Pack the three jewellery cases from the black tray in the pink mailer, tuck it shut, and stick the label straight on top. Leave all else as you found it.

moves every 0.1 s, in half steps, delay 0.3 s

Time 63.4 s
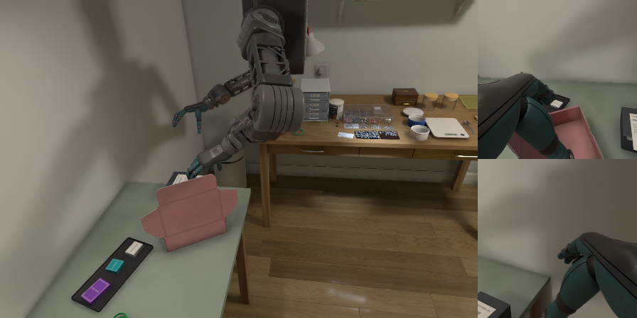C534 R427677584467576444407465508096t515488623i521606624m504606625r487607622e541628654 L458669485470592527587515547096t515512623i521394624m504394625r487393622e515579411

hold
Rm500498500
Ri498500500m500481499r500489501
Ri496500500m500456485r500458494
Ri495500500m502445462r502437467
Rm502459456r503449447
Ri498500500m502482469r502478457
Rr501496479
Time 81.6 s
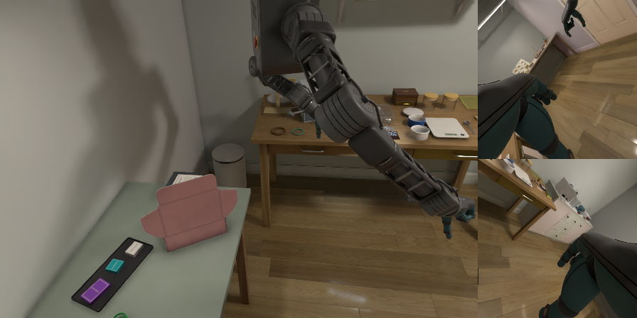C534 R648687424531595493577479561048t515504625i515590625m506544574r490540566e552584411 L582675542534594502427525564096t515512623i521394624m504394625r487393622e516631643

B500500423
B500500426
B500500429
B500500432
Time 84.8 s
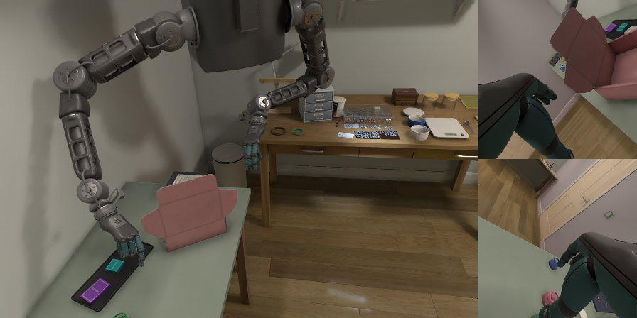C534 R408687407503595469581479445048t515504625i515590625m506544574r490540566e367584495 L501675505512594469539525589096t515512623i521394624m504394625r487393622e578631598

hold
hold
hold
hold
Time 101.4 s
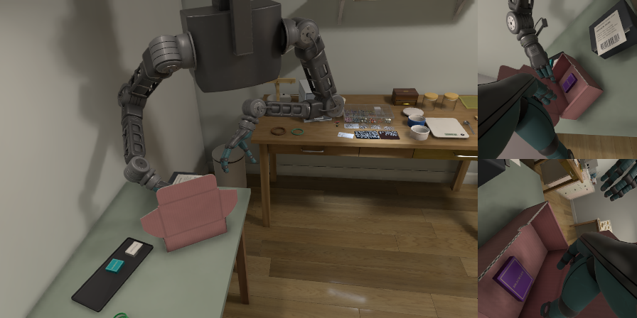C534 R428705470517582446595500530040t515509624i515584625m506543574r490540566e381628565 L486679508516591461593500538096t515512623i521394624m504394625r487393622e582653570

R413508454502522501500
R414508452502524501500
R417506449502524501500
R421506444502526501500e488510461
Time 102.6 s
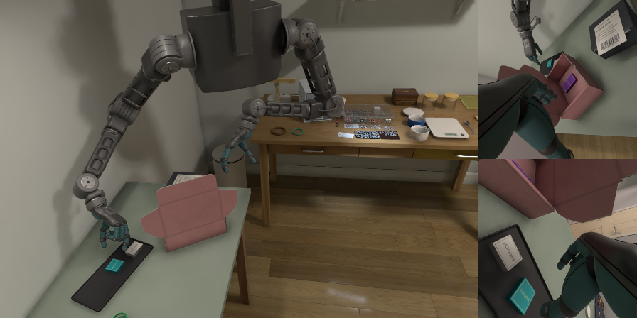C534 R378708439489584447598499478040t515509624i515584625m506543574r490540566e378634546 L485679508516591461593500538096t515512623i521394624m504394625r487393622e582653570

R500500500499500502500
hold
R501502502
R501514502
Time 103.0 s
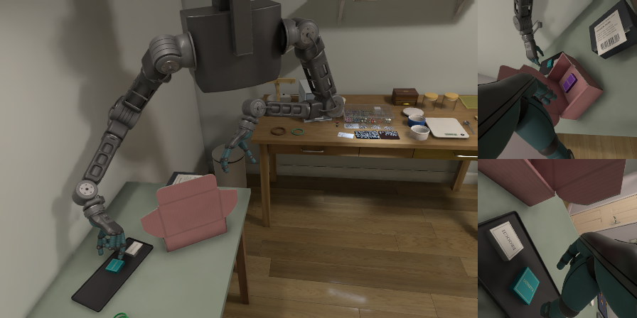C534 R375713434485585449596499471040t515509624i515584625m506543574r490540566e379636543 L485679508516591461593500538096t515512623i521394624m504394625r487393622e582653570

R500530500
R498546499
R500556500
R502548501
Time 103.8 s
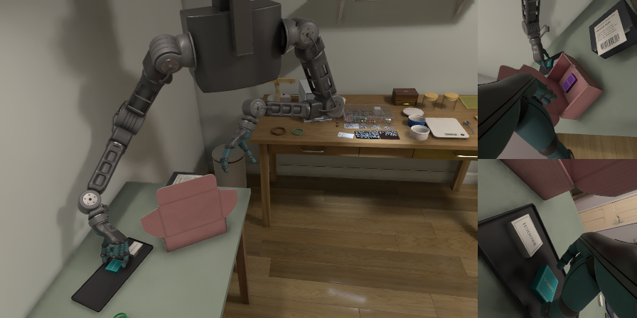C534 R375724435485585449596500471040t515509624i515584625m506543574r490540566e383641538 L486679508516591461593500538096t515512623i521394624m504394625r487393622e582653570

hold
hold
R499500502t501504500i500495500
hold
Ri500495500
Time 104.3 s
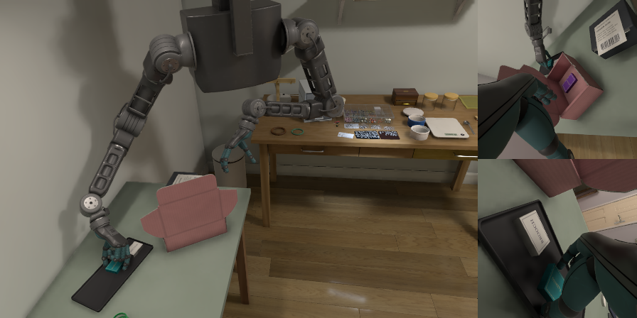C534 R375727435484585449596500471040t514509624i515584625m506543574r490540566e384642537 L485679508516591461593500538096t515512623i521394624m504394625r487393622e582653570

Rt500504500i500495500
R500500500i500495500
Rt500504500i500495500
Rt501504500i500495500
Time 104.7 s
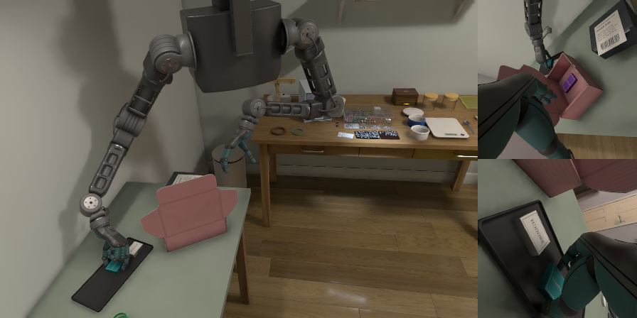C534 R375727435484585449596500471034t515512624i515579625m506543574r490540566e384642537 L485679508516591461593500538096t515512623i521394624m504394625r487393622e582653570

Rt501504500i500495500
Rt500502500i500497500
Rt501509499i501491498m500500499r500500498
Rt501515498i502485497m500500497r500500497
Rt501518497i502483496
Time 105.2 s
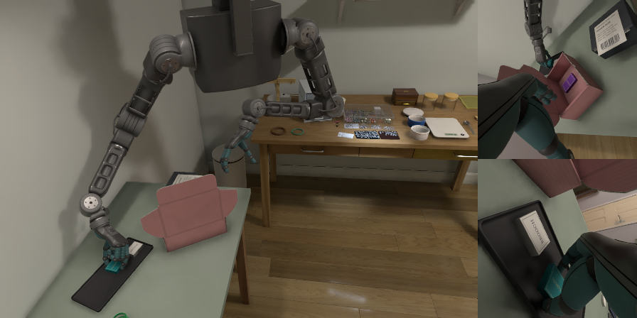C534 R375727435484585449596500471028t515516624i515574626m506543574r490540566e384642537 L485679508516591461593500538096t515512623i521394624m504394625r487393622e582653570

Rt502519496i502483496m500500497r500500497
Ri502483496m500500497r500500497
Rm500500497
R500494500t501518497i502482496m500500497r500501497
R500486500
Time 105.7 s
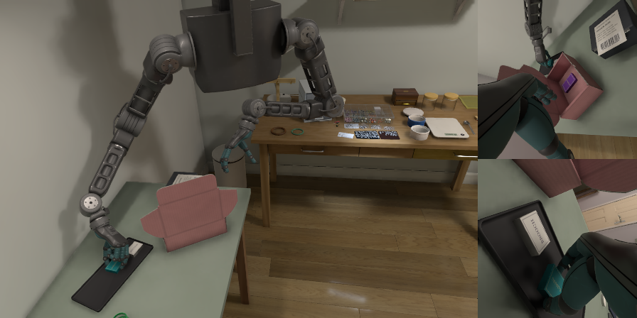C534 R375727435484585449596500471026t515517624i515573625m506543571r490540563e384642537 L486679508516591461593500538096t515512623i521394624m504394625r487393622e582653570

R503468505500498500500m500500497r500501497
R507448512500492500500t501513498i502488498m500500497
R516436525500482500500t501508499i501492499r500501498e469466537
R528432539500472500500m500501498e469460543
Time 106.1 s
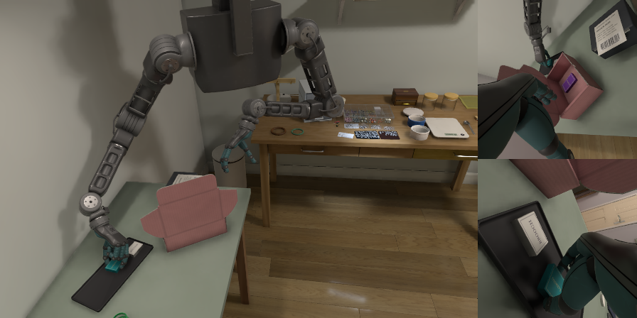C534 R375726435484585449596500471025t515517624i515572625m506543567r490541559e384642538 L486679508516591461593500538096t515512623i521394624m504394625r487393622e582653570

R541438552501466498500t500509499i500490498r500501499e476462545 L500500500
R551450561499464498500t500511499i501488498m500502499e485466546
R561462563498464499500t500513498i501487497
R566472565500462500500t501515498i502485497
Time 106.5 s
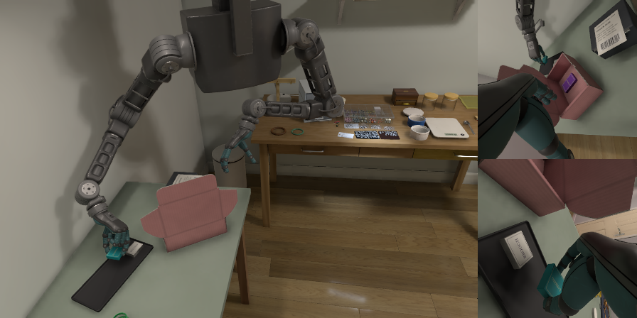C534 R379713440490585448599501483026t515517624i515573626m506543564r490542556e378635546 L485679508516591461593500538096t515512623i521394624m504394625r487393622e582653570

R571482564501462498500t501517497i502484496
R573488563501462498500t501519496i502483496
R578492560500462500500t502516497i502485497
R582496555500462500500t501514498i501487498
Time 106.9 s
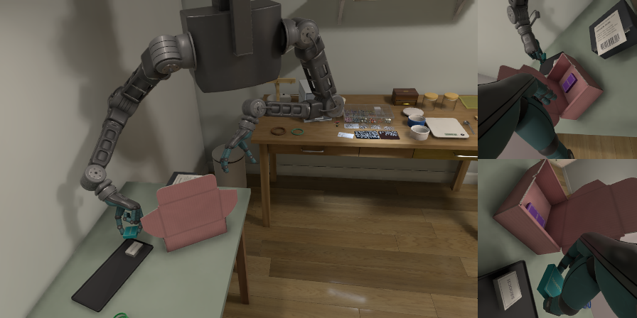C534 R392704454505585447599501510027t514517624i515572625m506545563r490543556e375628555 L486679508516591461593500538096t515512623i521394624m504394625r487393622e582653570

R583500551501462498500t501508499i501492499e490488499
R587502546501462498500e489492488
R590504543500464500500t501509499i502490498e491500481
R593506538500464500500t500508499i501491498
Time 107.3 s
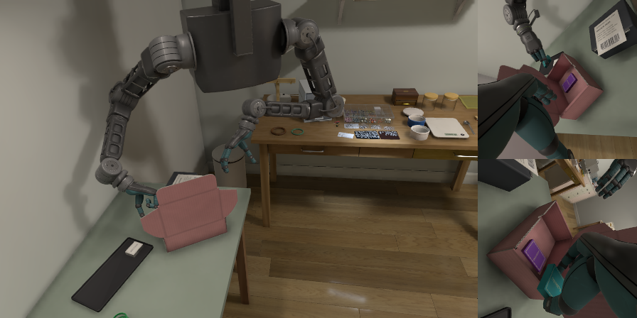C534 R410702467520585451592501538027t515517624i515573625m506545563r490543556e375625560 L486679508516591461593500538096t515512623i521394624m504394625r487393622e582653570

R590508535501464498500
R585508529501464498500t500510499
R572508523500470500500t500512498i501489498
R552506515500480500500t501514498i502487498
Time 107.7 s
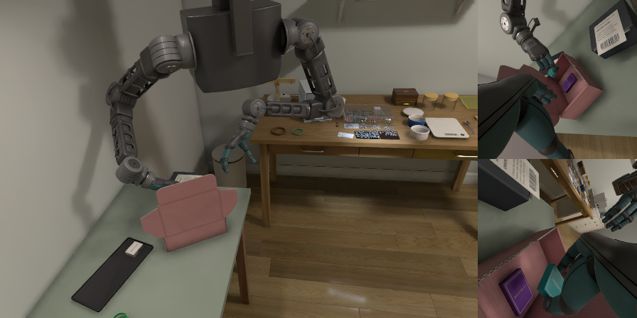C534 R428703476531585457581501559027t515517624i515573626m506545563r490543556e373624556 L486679508516591461593500538096t515512623i521394624m504394625r487393622e582653570

R529504508502490501500t501515497i502486497
R512502503502496501500t501517497i502484496
Rt501511498i501489498
Rt501508499i501492499
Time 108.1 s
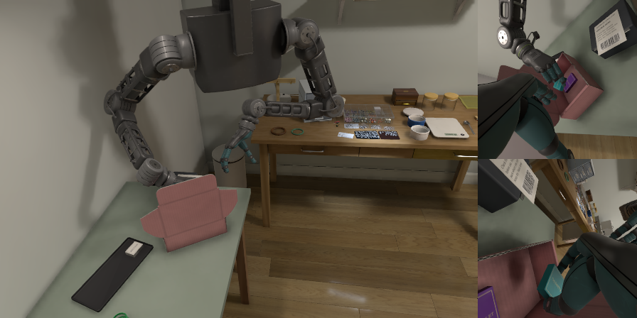C534 R446705482541584466563501578027t514517624i515573625m506545563r490543556e373629548 L486679508516591461593500538096t515512623i521394624m504394625r487393622e582653570

hold
R501508496t501512499i501489498
R505520491t501513498i501487497
R507538483t501515498i501485497
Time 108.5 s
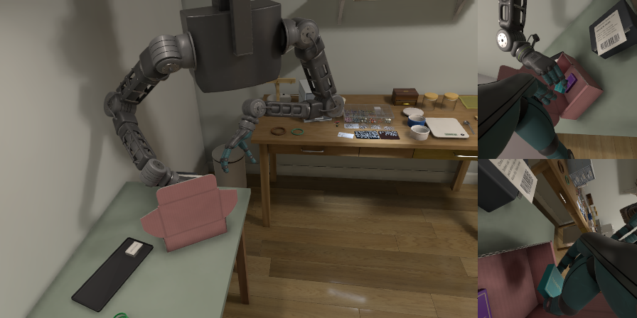C534 R448705483542585467562500579027t514517624i515573625m506545563r490543556e373629547 L486679508516591461593500538096t515512623i521394624m504394625r487393622e582653570

R511556478t501509499i501491499
R511566478t501508499i501492499
R508568486t500509499i501491499
R504560493t500511499i501488498
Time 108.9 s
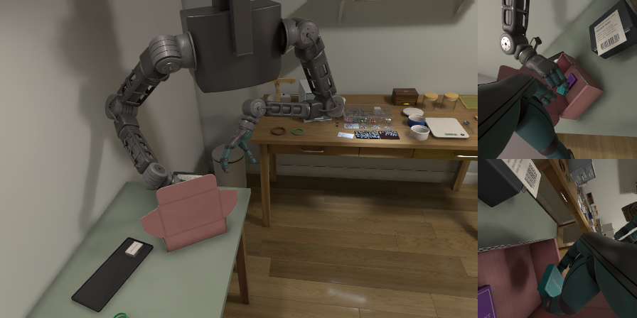C534 R448710481542585467562500579027t515517624i515573625m506545563r490543556e375632545 L486679508516591461593500538096t515512623i521394624m504394625r487393622e582653570

R501544498t501513498i502487497
R500526500t501511498i501489497
R500514500t501509499i501492499
R500508500
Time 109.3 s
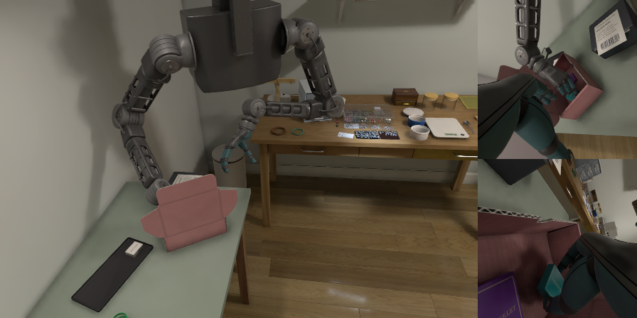C534 R450724477542585467562500579027t514517624i515573626m506545563r490543556e381639540 L486679508516591461593500538096t515512623i521394624m504394625r487393622e582653570

Rt501511499i501490499
Rt501512498i501487497
Rt501514498i502486497
Rt501516497i502484496
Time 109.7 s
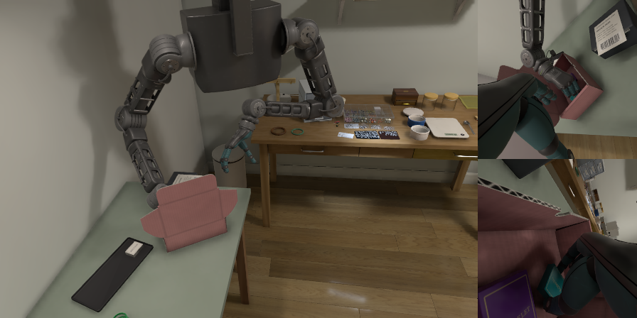C534 R450728477542585467562500579027t514517624i515573626m506545563r490543556e383641540 L486679508516591461593500538096t515512623i521394624m504394625r487393622e582653570

Rt501508499i501492499
R500498500t501500500i500501500
Rt500498500i500503500
R500498500t500496500i500505500
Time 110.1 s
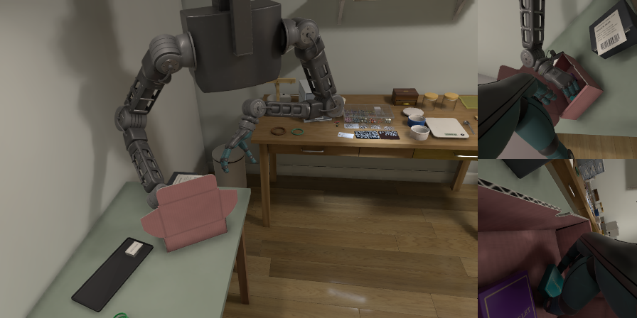C534 R450728477541585467562500579027t514517624i515572625m506545563r490543556e383641540 L486679508516591461593500538096t515512623i521394624m504394625r487393622e582653570

R498494499t500490500i500512500m500499503r500499502
R496490499t500492500m500499506r500499505
R492474498t500496500i500506500r500497506
R488452497m500500506r500498506
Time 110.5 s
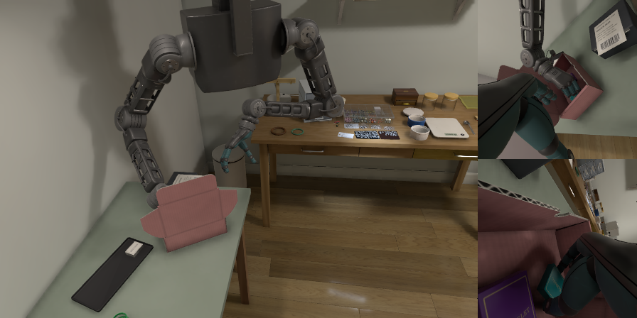C534 R450728477541585467562500579031t514515624i515576626m506545563r490543556e383641540 L486679508516591461593500538096t515512623i521394624m504394625r487393622e582653570

R479434492500502500500m500500505r500499505
R474422488500506500500m500499505e470466518
R466424482501514498500
R454438472501524498500r500500501
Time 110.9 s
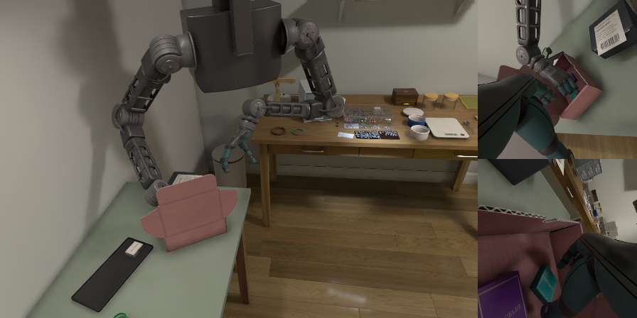C534 R448722477541585467562500579042t514508624i515586626m506544569r490540562e380638540 L486679508516591461593500538096t515512623i521394624m504394625r487393622e583653570

R440456462502532501500
R429472457502536501500
R424484455500538500500
R420492460500538500500
